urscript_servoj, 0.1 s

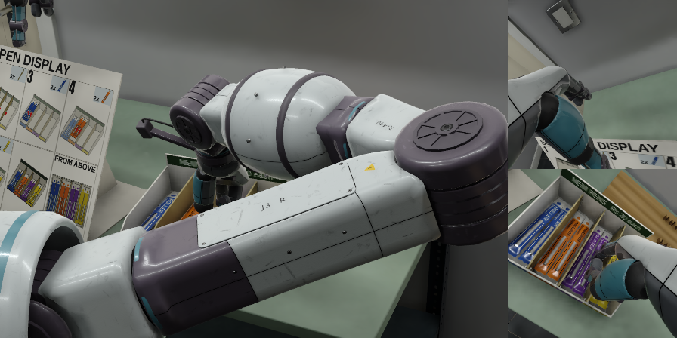R joints 26 109 13 138 87 -71 71, 505 -340 56, -33 10 -94, 90 -26 -34, 0, tips 44 95 117, 40 136 149, 7 50 80. L joints 142 28 -73 96 72 -98 64, 783 6 321, 0 0 -100, -100 0 0, 119, tips 22 14 152, 30 -130 154, 6 -130 154. Torso joints 273. Base. Camera -589 -543 852, 85 10 -52, 9 -99 -5
servoj([0.4525, 1.8950, 0.2233, 2.4094, 1.5232, -1.2468, 1.2407]) # right
rq_move(255) # right
set_thumb([0.044, 0.095, 0.117]) # right
set_index([0.040, 0.136, 0.149]) # right
set_middle([0.007, 0.050, 0.080]) # right
servoj([2.4825, 0.4909, -1.2775, 1.6779, 1.2561, -1.7108, 1.1169]) # left
rq_move(0) # left
set_thumb([0.022, 0.014, 0.152]) # left
set_index([0.030, -0.130, 0.154]) # left
set_middle([0.006, -0.130, 0.154]) # left
set_torso([0.273])
set_base([0.000, 0.000, 0.0000])

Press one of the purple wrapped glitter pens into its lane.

servoj([0.4839, 1.9026, 0.2362, 2.3991, 1.5708, -1.2703, 1.2200]) # right
set_thumb([0.044, 0.096, 0.118]) # right
set_index([0.039, 0.136, 0.150]) # right
servoj([2.4827, 0.4916, -1.2772, 1.6787, 1.2564, -1.7109, 1.1171]) # left
set_base([0.000, 0.000, 0.0002])
